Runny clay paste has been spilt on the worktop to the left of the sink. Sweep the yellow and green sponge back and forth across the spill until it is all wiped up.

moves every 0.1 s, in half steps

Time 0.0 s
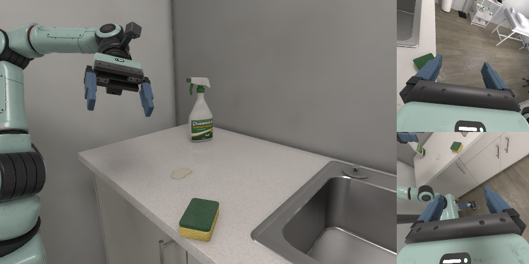C518 R401524266554562557545536418094e316493285 L463522355528555421415476453094e372495409

hold
L503502501504500500500
L510508501510500501500
L519516504519500500500
L530524507529502501500
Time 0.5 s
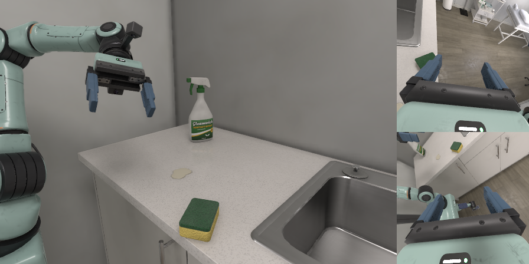C518 R401524266554562557545536418094e316493285 L464523355528558424415479452094e373494408

L540530510539504501500
L547538510544506503500
L552544512548510505500
L556550514548514508500
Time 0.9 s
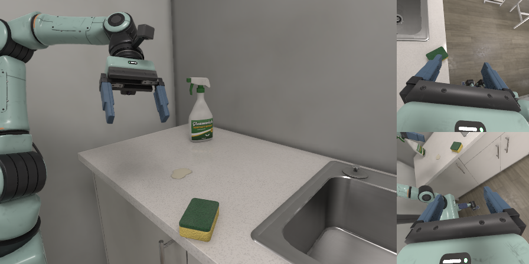C518 R401524266554562557545536418094e316493285 L471529356525575438413489451094e382490401

L560558516546518509500
L563566517542522511500
L566574517536528512500
L567582519530534517500
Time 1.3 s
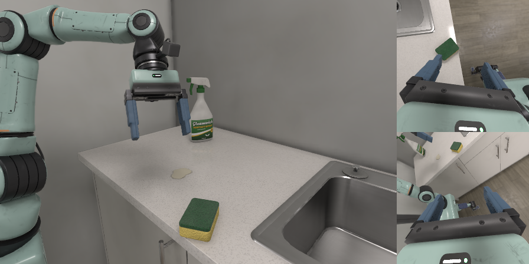C518 R401524266554562557545536418094e316493285 L481539359514589456408495460094e398488393

L564586519518540517500
L560588516508544516500
L552584514496546512500
L546578513485546510500
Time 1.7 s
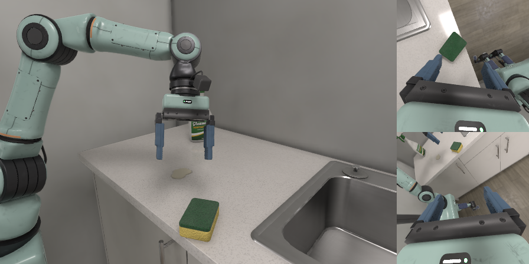C518 R401524266554562557545536418094e316493285 L491553362496592462402488483094e419491384

L541568512477542505500
L534558509469540500500
L530546507466536495500
L526538507462532493500
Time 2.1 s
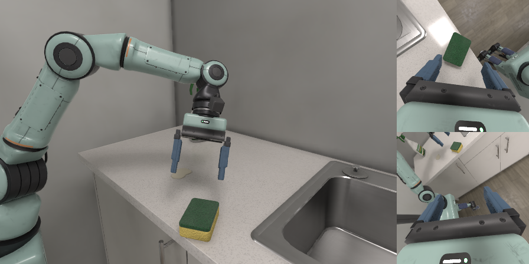C518 R401524266554562557545536418094e316493285 L497562363484587453401485505094e435499378

L525528506462528489500
L521520508464524488500
L518512505468520487500
L512506504474514488500
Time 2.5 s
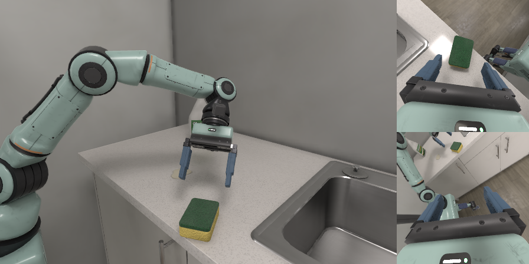C518 R401524266554562557545536418094e316493285 L501567364480575437403495524094e443506378

L508504502483510492500
hold
hold
hold
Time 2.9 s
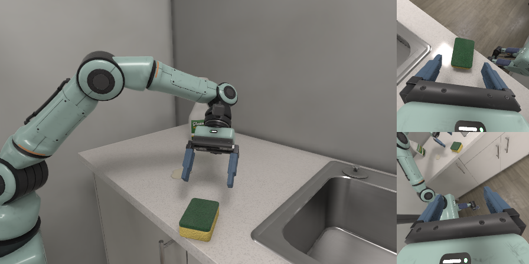C518 R401524266554562557545536418094e316493285 L502568365480571432404500529094e446509379

hold
L497506492
L494516483
L489532467
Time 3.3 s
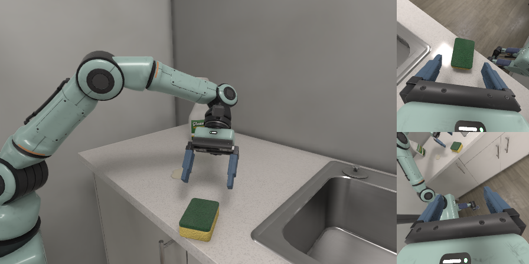C518 R401524266554562557545536418094e316493285 L502569364480571432404500529094e445508379

L484544453
L484552449
L484550449
L488544458
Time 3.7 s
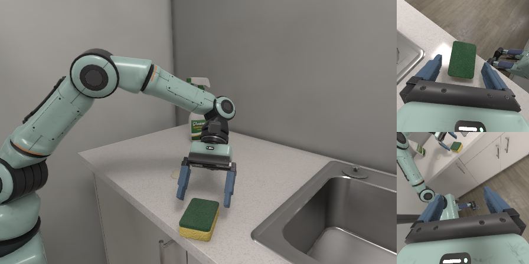C518 R401524266553562557545536418094e316493285 L499576356480571432404500529094e444507377

L490534466
L495524477
L496514486
hold
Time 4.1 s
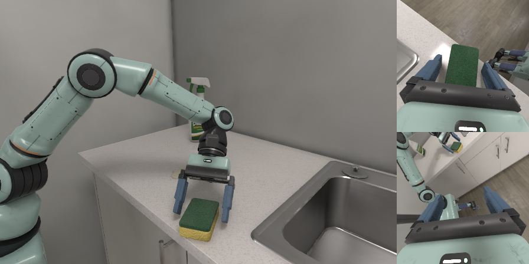C518 R401524266554562557545536418094e316493285 L498581351480571433404500529094e444507375

hold
hold
L500500500500500500460
L500500500500500500460
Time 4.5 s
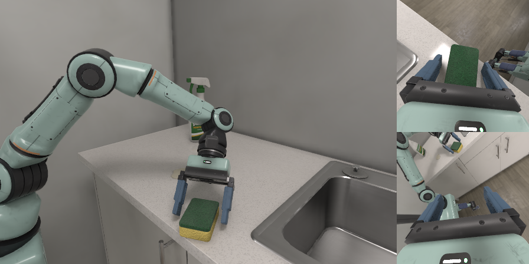C518 R401524266554562557545536418094e316493285 L498581351480571433404500529094e444507375

L500500500500500500460
hold
L500500500500500500466
hold
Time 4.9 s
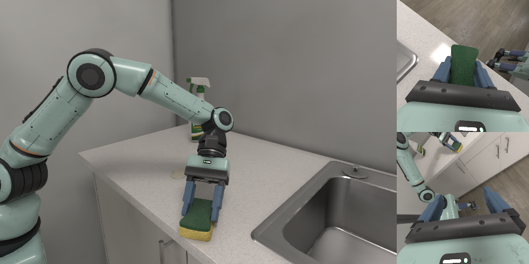C518 R401524266554562557545536418094e316493285 L498581351480571432404500529047e444507375

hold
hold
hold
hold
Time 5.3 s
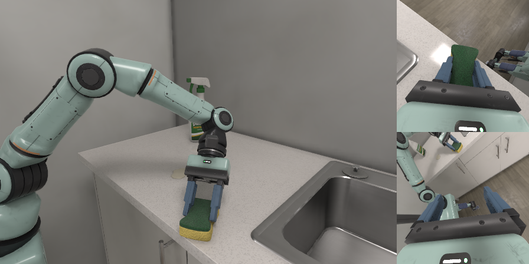C518 R401524266554562557545536418094e316493285 L498581351480571432404500529047e444507375

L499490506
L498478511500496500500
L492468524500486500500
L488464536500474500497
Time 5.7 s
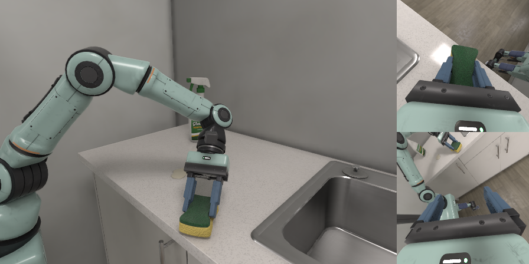C518 R401524266553562557545536418094e316493285 L497578353481571432404500527047e442505376

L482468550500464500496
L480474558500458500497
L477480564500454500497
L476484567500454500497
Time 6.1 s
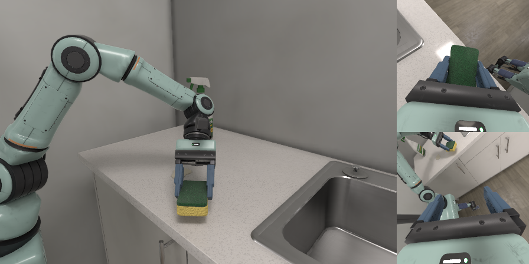C518 R401524266553562557545536418094e316493285 L494574361497571430400500505061e433498381

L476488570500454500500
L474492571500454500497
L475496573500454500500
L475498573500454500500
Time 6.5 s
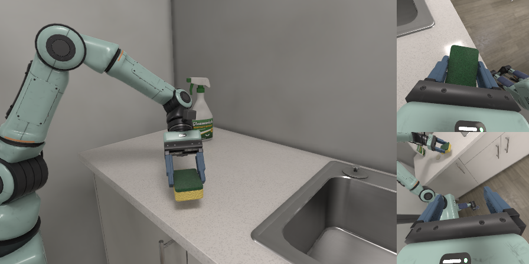C518 R401524266553562557545536418094e316493285 L490572373515571431402500478065e423493385

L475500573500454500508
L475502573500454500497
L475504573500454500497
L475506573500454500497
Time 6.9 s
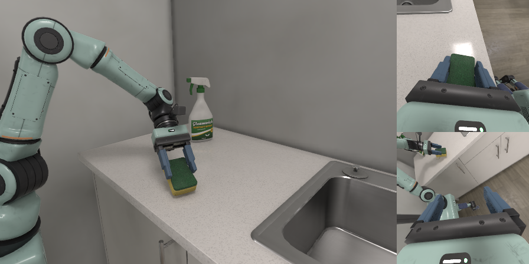C518 R401524266553562557545536418094e316493285 L486572385533571437411500454060e415490387

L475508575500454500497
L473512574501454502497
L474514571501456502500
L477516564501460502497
